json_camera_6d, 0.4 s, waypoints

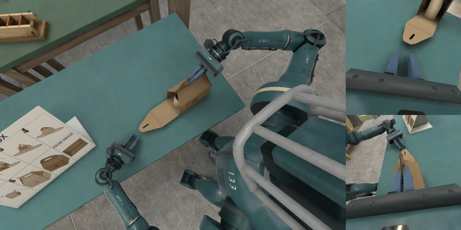R 71 -141 703, -70 64 31, -60 -77 24, 3. L -179 109 821, 46 -66 59, 87 47 -16, 21. Base. Camera 833, -4 -26 -96
{"right": {"position": [0.071, -0.141, 0.703], "rotation": [-0.393, 0.014, -0.920, -0.596, -0.765, 0.243], "gripper": 0.003}, "left": {"position": [-0.179, 0.109, 0.821], "rotation": [0.174, -0.589, -0.790, 0.871, 0.466, -0.155], "gripper": 0.021}, "base": [0.000, 0.000, 0.000]}

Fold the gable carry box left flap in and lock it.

{"right": {"position": [0.077, -0.147, 0.701], "rotation": [-0.365, -0.020, -0.931, -0.597, -0.762, 0.251], "gripper": 0.000}, "left": {"position": [-0.157, 0.070, 0.824], "rotation": [0.174, -0.589, -0.789, 0.871, 0.466, -0.155], "gripper": 0.021}, "base": [0.000, 0.000, 0.000]}
